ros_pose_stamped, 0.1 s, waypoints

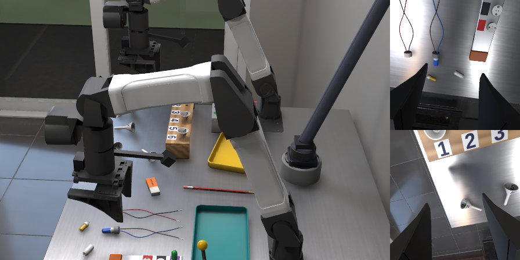R 397 -295 120, -1 0 -100, 5 100 0, 75. L 396 294 117, 3 -3 -100, 6 100 -3, 75. Camera 211 1195 851, 4 -85 -52, -100 -5 1
right_pose: {position: {x: 0.3972, y: -0.2946, z: 0.1205}, orientation: {x: -0.024, y: -1.000, z: 0.000, w: 0.003}}
right_gripper: {position: 0.0750}
left_pose: {position: {x: 0.3961, y: 0.2945, z: 0.1166}, orientation: {x: 0.028, y: 0.999, z: -0.017, w: 0.016}}
left_gripper: {position: 0.0750}

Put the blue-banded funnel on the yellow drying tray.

right_pose: {position: {x: 0.3952, y: -0.2947, z: 0.1205}, orientation: {x: -0.017, y: -1.000, z: -0.014, w: -0.009}}
right_gripper: {position: 0.0443}
